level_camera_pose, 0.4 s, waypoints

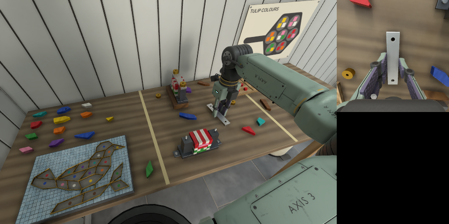R 214 464 465, 0 100 0, -91 0 -42, 25. Base. Camera 486, 0 71 71, 100 0 0
R554616366500600500409500458025 B500500500

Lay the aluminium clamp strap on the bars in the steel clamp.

R551603363500600500415500447019
